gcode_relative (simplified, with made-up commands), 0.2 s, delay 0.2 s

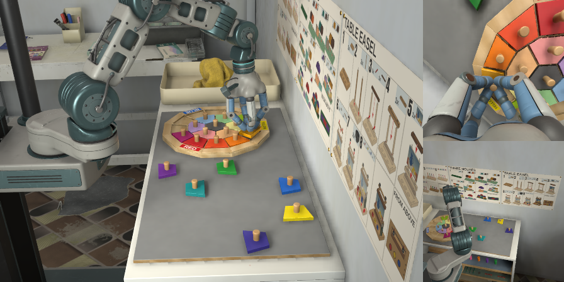R 570 114 58, 8 -3 -100, -18 98 -4, 8, tips 0 -14 156, 13 0 157, 0 13 157, -13 0 157. Base. Camera 490 -1137 655, -2 89 -46, 100 1 -3

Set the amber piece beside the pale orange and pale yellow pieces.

G91 G1 X-4.0 Y2.3 Z-1.8 A0.1 B0.5 C0.7 S0.0
